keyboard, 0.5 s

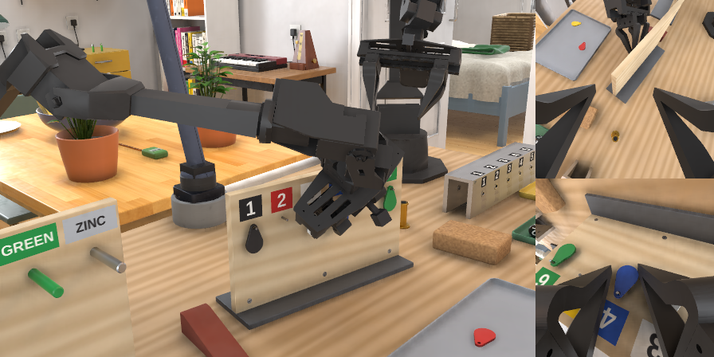R 91 300 732, -1 71 70, -75 46 -48, 30. L 182 186 856, -29 76 -58, -92 -7 38, 66. Camera 402, -1 32 95, 100 3 0

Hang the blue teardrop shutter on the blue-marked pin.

R> d2 r2 s9 z8
